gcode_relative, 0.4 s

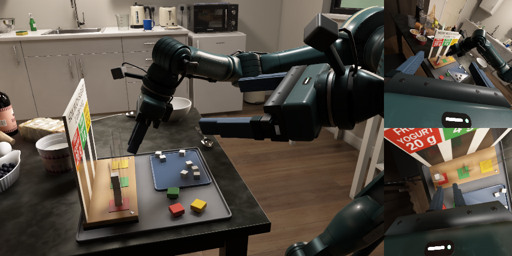R 643 -92 160, 44 2 -90, 4 -100 0, 23. L 481 116 316, 74 -63 -22, -60 -77 20, 110. Base. Camera 572 501 454, -9 -91 -40, -99 10 -2

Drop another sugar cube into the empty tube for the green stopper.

T1 G91 G1 X-60.6 Y-71.2 Z-13.9 A-0.3 B0.0 C-6.0 S23.4
